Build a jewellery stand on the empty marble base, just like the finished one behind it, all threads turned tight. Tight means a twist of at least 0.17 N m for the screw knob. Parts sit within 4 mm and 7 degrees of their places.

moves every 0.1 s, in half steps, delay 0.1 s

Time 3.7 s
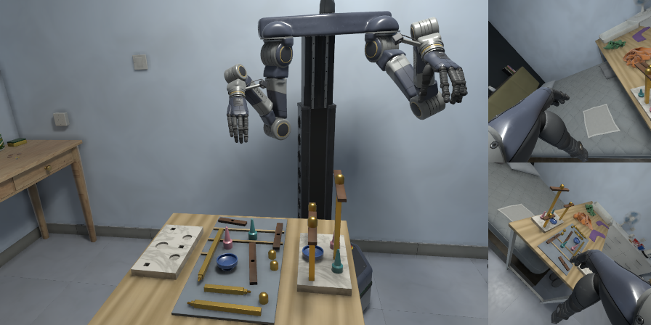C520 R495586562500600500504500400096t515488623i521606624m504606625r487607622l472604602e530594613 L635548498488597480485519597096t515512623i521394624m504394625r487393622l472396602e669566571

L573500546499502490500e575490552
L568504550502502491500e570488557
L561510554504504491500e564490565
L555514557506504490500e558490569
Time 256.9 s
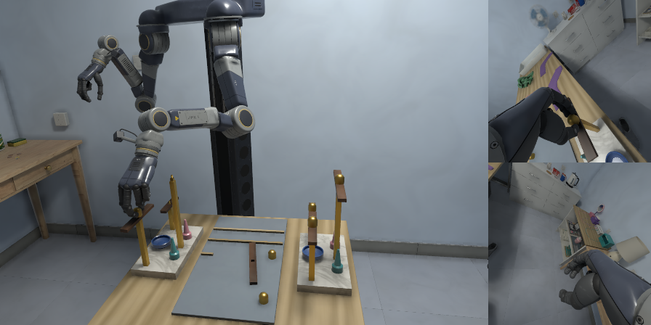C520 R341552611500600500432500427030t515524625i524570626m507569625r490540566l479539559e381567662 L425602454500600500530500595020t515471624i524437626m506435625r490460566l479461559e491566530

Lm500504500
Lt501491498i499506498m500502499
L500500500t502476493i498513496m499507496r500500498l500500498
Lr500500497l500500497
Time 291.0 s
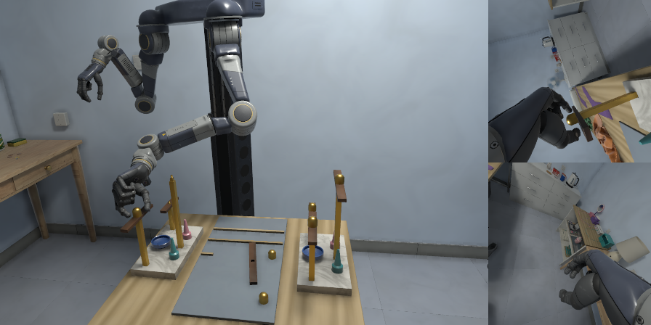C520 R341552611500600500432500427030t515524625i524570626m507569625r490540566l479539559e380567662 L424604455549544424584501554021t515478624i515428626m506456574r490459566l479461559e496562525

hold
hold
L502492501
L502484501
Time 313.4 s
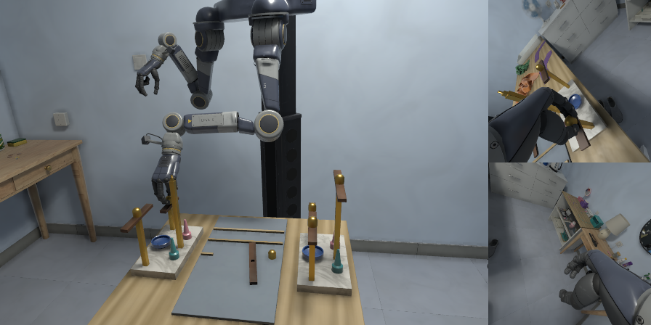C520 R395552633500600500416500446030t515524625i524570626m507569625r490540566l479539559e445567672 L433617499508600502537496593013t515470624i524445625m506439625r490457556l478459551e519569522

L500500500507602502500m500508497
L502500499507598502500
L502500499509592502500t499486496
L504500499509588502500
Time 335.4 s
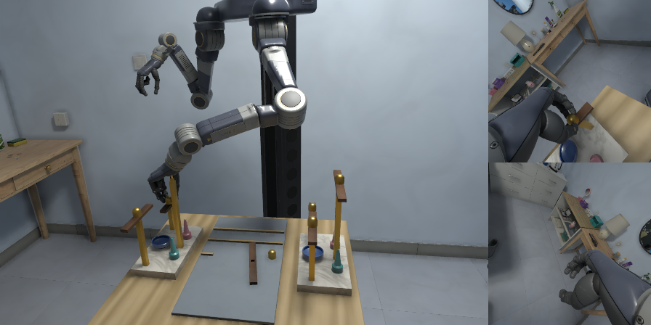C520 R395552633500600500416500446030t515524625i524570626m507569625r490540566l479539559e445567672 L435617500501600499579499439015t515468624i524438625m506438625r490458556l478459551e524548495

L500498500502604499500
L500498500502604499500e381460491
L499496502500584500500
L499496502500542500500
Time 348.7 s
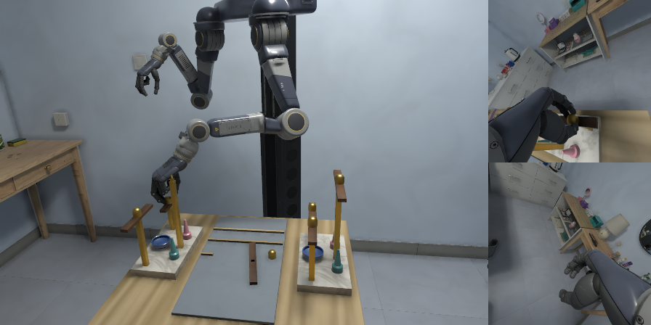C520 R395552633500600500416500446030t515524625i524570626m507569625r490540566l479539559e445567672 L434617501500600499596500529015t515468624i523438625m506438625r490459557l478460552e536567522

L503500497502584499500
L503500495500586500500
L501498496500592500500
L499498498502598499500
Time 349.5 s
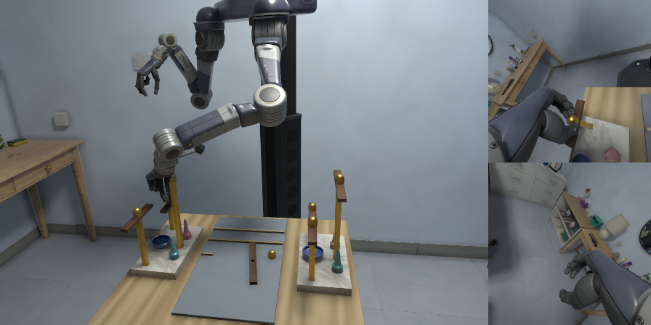C520 R395552633500600500416500446030t515524625i524570626m507569625r490540566l479539559e445567672 L434617500500600499533499406015t515468624i523438625m506438625r490458556l478459551e507543493

L499496502502552499500
L498496501500516500500
hold
hold
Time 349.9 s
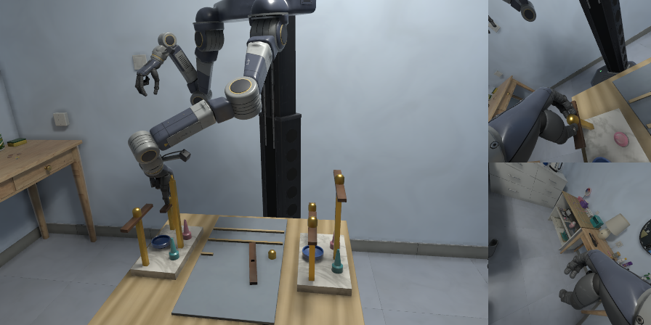C520 R394552633500600500416500446030t515524625i524570626m507569625r490540566l479539559e445567672 L434617500500600500500500400015t514468624i523438625m506438625r489457556l478459551e498540494

hold
L502498501t499489497i499505498
Lt500495499i500502499m500503499
Lt500501500i500499500m500499500
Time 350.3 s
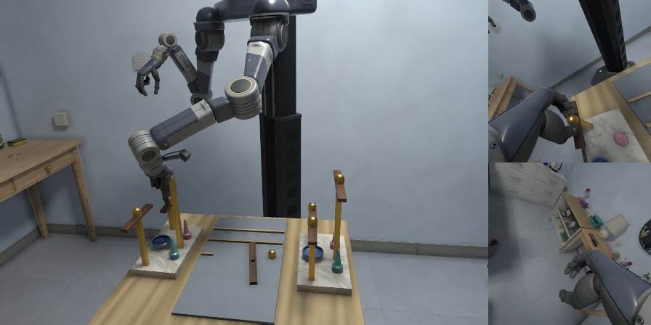C520 R395552633500600500416500446030t515524625i524570626m507569625r490540566l479539559e445567672 L434617500500600500500500400015t514468624i523438625m506438625r489457556l478459551e498540494

L502498501500492500500t500501500i500498500m500498500
L502500501500456500500t500503500i500497500m500497500
L502500501498418501500t500503500i500496500m500496500e593530497
L504498499498402501500t500503500
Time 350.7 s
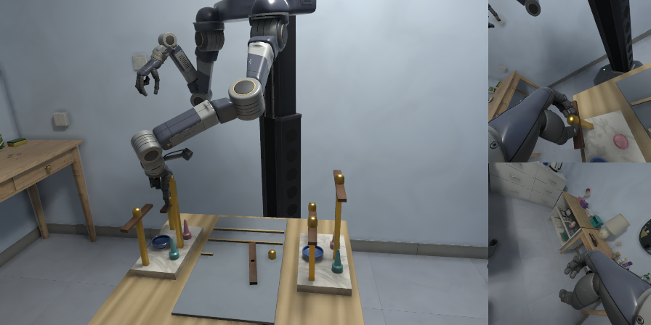C520 R394552633501600500416500446030t515524625i524570626m507569625r490540566l479539559e445567672 L434617500501600500515500401020t514471624i524436625m506435626r489457556l478459551e503542493

L504498501501398502500i500497500r500501502l500501501
L502500501501400502500t501502500r500502506l501502505e595534530
L501498502500402500500m501500500r500501505l500501504
L499498504500406500500l500501503
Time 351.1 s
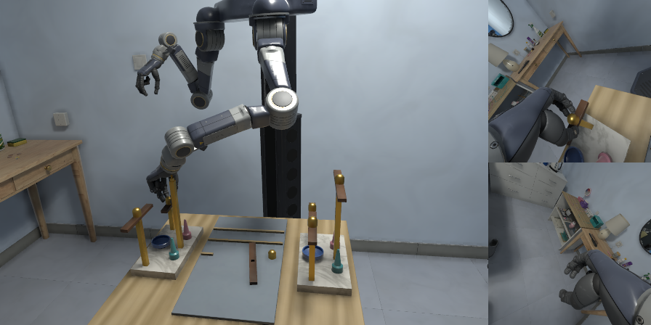C520 R395552633500600500416500446030t515524625i524570626m507569625r490540566l479539559e445567672 L435617499500600499584499446027t514474624i524432625m506432626r490459560l478460554e530551499

L499498504500412500500r501502503l500500502
L501498502500416500500r501502504
L500500500501414502500r500501503l501500502
L500500500500412500500r500499503l501501503
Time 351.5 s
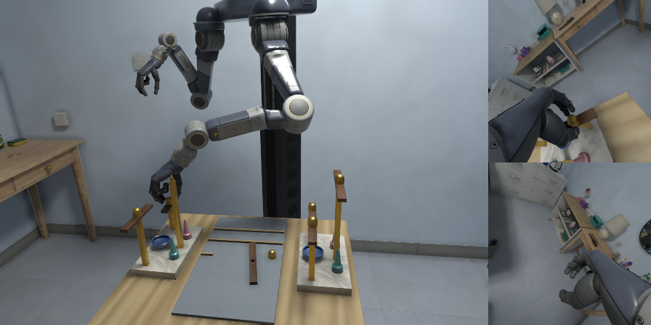C520 R395552633500600500416500446030t515524625i524570626m507569625r490540566l479539559e445567672 L434617500500600500599500511028t515475624i524432625m507432626r491461564l478460557e537562513

L502498499499408498500r500499501l500500502
L504500499498404499500r500499501l500500502
L504502501499406498500
L506506500501408496500e445506503
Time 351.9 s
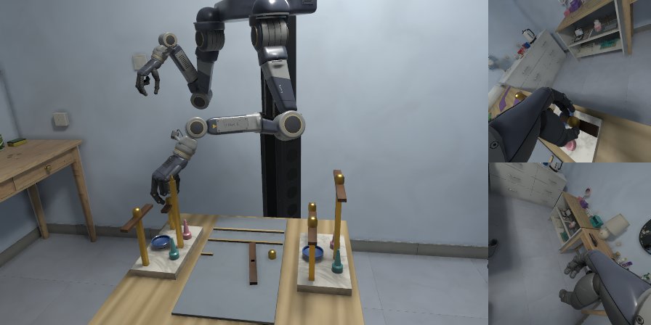C520 R395552633500600500416500446030t515524625i524570626m507569625r490540566l479539559e445567672 L434616500499600500575501566028t515475624i524432625m507432626r490460566l478461559e531572533

L506506500499408496500
L503502497498408499500
L502500499500404500500e410476446
L502498499500400500500
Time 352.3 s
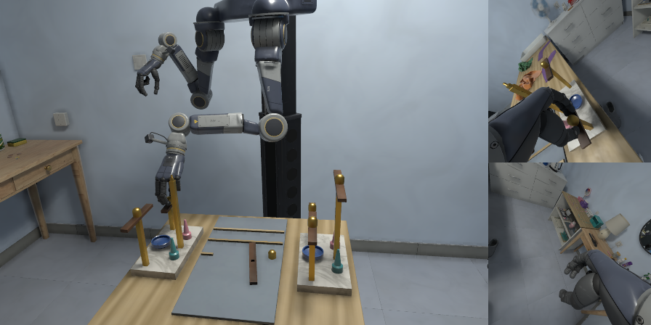C520 R395552633500600500416500446030t515524625i524570626m507569625r490540566l479539559e445567672 L434617500500600500505500600028t515475624i524432625m507432626r490459566l478461560e512570527

L502498499499398498500
L501498504501398498500
L501498502502398499500
L502498501500398500500e418460498
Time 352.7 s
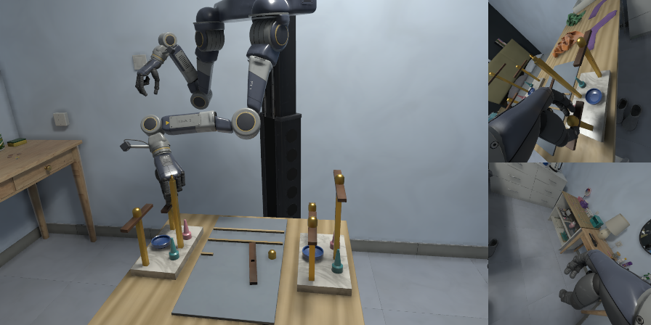C520 R394552633500600500416500446030t515524625i524570626m507569625r490540566l479539559e445567672 L434617500500600500441500581028t515475624i524432625m507432626r490459566l478461560e496565525

L502498501500420500500
L502498499500462500500
hold
hold
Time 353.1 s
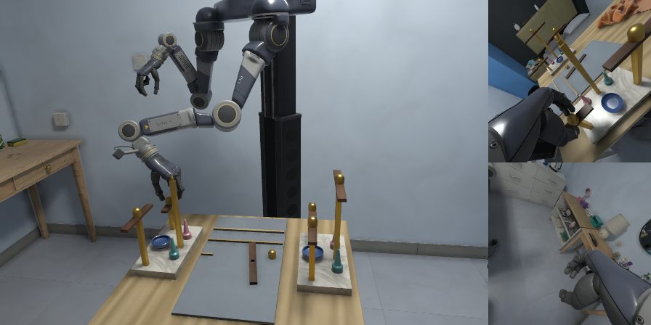C520 R394552633500600500416500446030t515524625i524570626m507569625r490540566l479539559e445567672 L434617500501600500407501536028t515475624i524432625m507432626r490459566l478461560e483559525

hold
hold
hold
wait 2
L504500499
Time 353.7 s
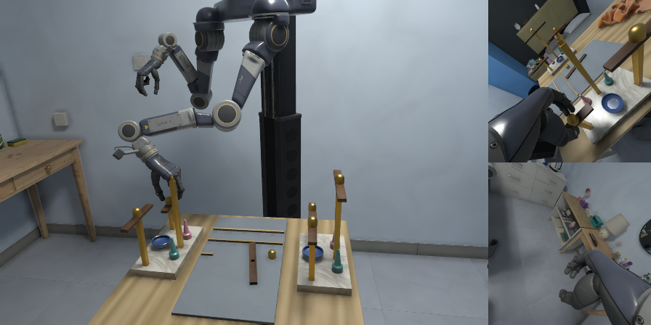C520 R394552633500600500416500446030t515524625i524570626m507569625r490540566l479539559e445567672 L434617500501600500407500537028t515475624i524432625m507432626r490459566l478461560e483559525

L506500498
hold
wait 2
Lt500495500i500504500m500506499
hold
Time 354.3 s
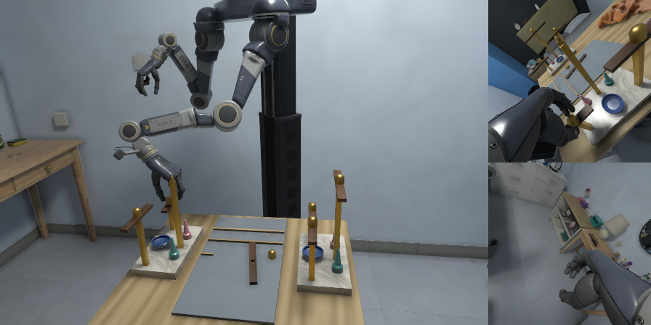C520 R395552633500600500416500446030t515524625i524570626m507569625r490540566l479539559e445567672 L434617500500600500407500537027t515474624i524432625m507432626r490459566l478461560e484559525

Lt500495500i500504500m500505500
L502498499t500501500i500504500
Lt500501500i500504500m500499500
Li500504501
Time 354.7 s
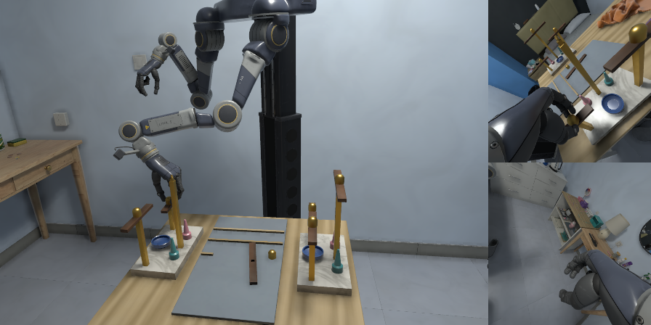C520 R395552633500600500416500446030t515524625i524570626m507569625r490540566l479539559e445567672 L434617500500600500407500537019t515471625i524437625m507437626r490459566l478461560e484559525

Li500504500
L502498501500508500500i500506500
L502498499501544502500t500494499i499503499m500503499l501500499
L504500499501584502500t501488497i499504498m499505498r500500497l501500497
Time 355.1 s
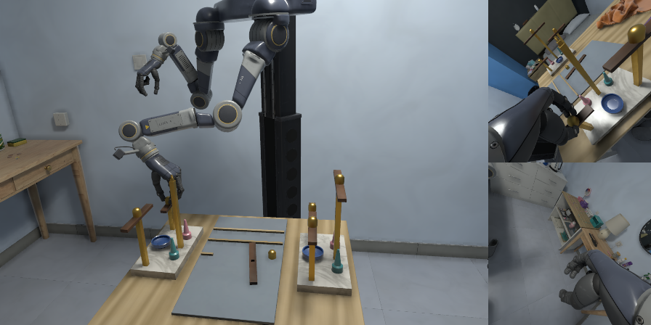C520 R394552633500600500416500446030t515524625i524570626m507569625r490540566l479539559e445567672 L434617500501600500408500539020t515473625i524441626m507436625r490459566l478461560e484560525

L504500501500602500500t501486496m499505498
L502500501500604500500t501487496i499505498m500506498r500500497l501500497e586530497
L502500501500604500500t500486496i499506498m500507498r500500497l501500497
L504500501500604500500t500485495i499507497m500508497
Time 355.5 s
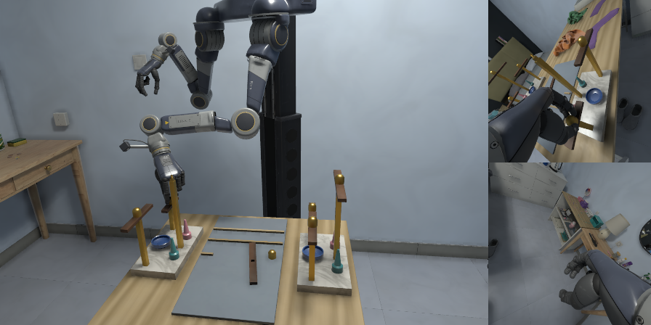C520 R395552633500600500416500446030t515524625i524570626m507569625r490540566l479539559e445567672 L434617499500600501465499594014t516469624i524442625m506437625r490460563l479461556e506569525

L502500501500600500500t500483494i498508497m500509496r500500497l500500498e596526538
L502500501500596500500t500481494i498509497m500510496r500500497l500500498
L502500499500594500500i498508497l500500498e570516559
L502498499501594502500r499499497l500499498e556508545
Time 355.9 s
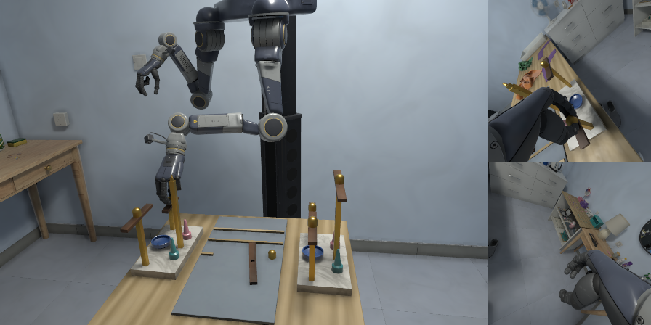C520 R395552633500600500416500446030t515524625i524570626m507569625r490540566l479539559e445567672 L434617500501600501540499592014t516468624i523443625m506437625r491460559l479461553e525573535

L501498498499596502500e548494501
L501498498499596502500
L505500496500592500500t499481493r500499499l500499499
L507502496502590499500
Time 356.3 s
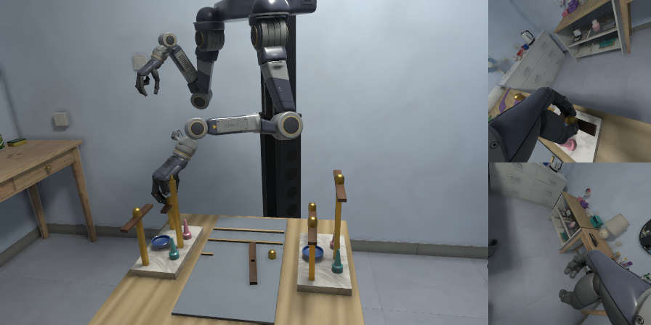C520 R395552633500600500416500446030t515524625i524570626m507569625r490540566l479539559e445567672 L434617500500600499591500542013t516468624i523442625m506437625r490459557l479460552e535569526

L505502496502582499500
L503500495502550499500r500498499l500499500
L501498498
Lt498485495i499506498m500509496
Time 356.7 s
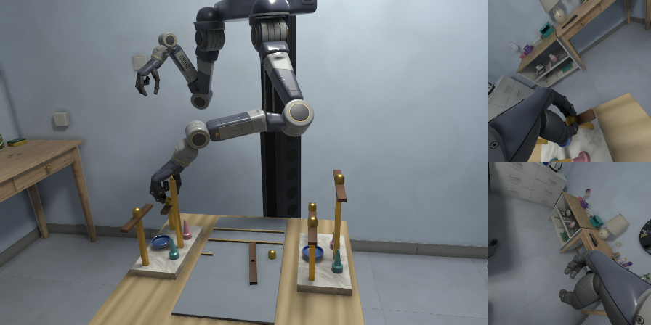C520 R395552632500600500416500446030t515524625i524570626m507569625r490540566l479539559e445567672 L434617500500600500600500495013t516468624i523442625m506437625r490457556l478458551e536560510

Lt498487496i499505498
Lt499489497i500504499m500507497
Lt500496499i500502499m500502499
Lt500500499i500499500m500499500
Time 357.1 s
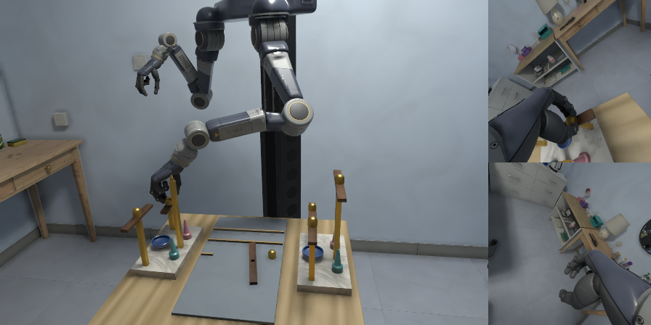C520 R395552633500600500416500446030t515524625i524570626m507569625r490540566l479539559e445567672 L434617500500600500600500496014t516469624i523442625m507437625r490457556l478458551e536560510

Lt500501500i499498500m500498500
L502500501500494500500t500502500i499497500m500497500
L502500501500464500500t500504500i500496500m500496500
L502500501500430500500t500504500i500493500m500496500r500502504l501502503
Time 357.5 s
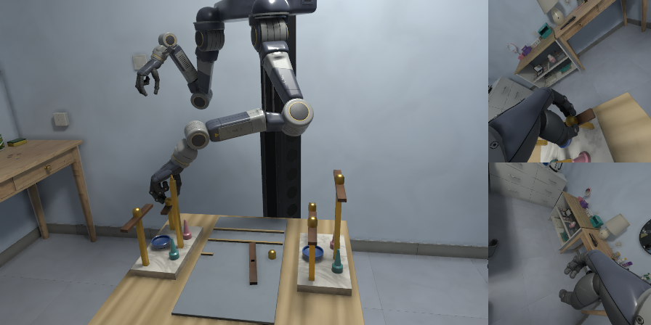C520 R395552633500600500416500446030t515524625i524570626m507569625r490540566l479539559e445567672 L434617500500600500600500498019t516471624i523440625m507434625r490457556l478458551e536560510

L501496502498412501500m500499500r500501503l500501503
L501496502498406501500t499501500i500496500r500502506l500501504
L502498499498430501500r500501504l500501502
L502500499498468501500r500500504l500500502
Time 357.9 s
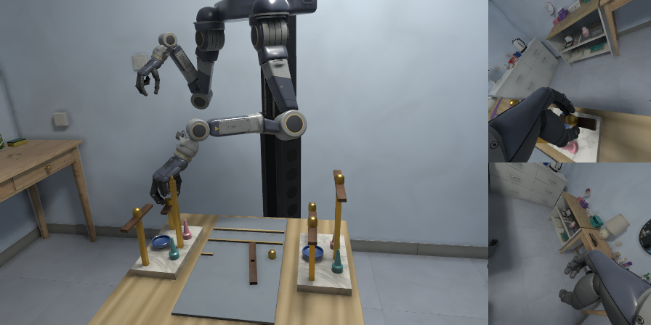C520 R395552633500600500416500446030t515524625i524570626m507569625r490540566l479539559e445567672 L434617500500600500583500555027t516474624i523433625m507432625r490458560l478459554e532572533

Li501499500r500500502l500500502
Lr500500502
L504500501r500500502l500500502
Lr500500502
